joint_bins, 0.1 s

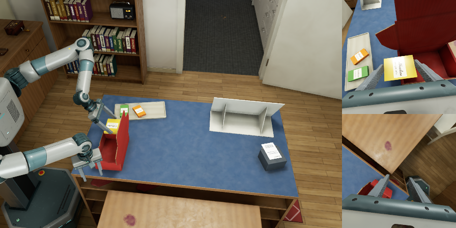R joints 120 35 -124 91 -65 75 -76, 653 -245 211, 0 0 -100, -85 -52 0, 70. L joints 107 36 -118 125 -126 71 -79, 634 164 134, 57 2 -82, 4 -100 0, 109. Torso joints 726. Base. Camera 1117 -955 1429, -7 69 -72, 99 11 1

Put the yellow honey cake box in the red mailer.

128 128 128 128 128 128 128 139 125 115 132 120 131 131 132 208 128 128 128 128
